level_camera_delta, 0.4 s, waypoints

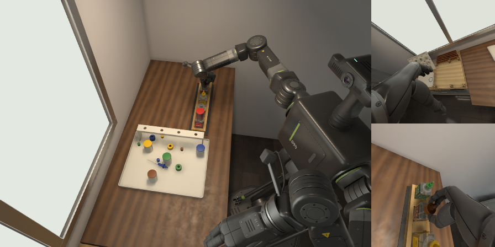R 116 1034 1103, -1 100 0, 58 0 81, 21, tips 11 30 123, 25 67 125, 5 64 125, -10 43 56, -22 42 51. L 105 594 140, 0 100 0, 96 0 28, 96, tips 15 12 123, 21 -106 124, 4 -106 125, -13 -107 122, -28 -104 102. Base. Camera 1154, 0 79 61, 100 0 0

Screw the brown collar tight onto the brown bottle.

R500499500500501500505t499497500i500503500m500503501r500500500l501500500 L500500500500500500500 B500500500
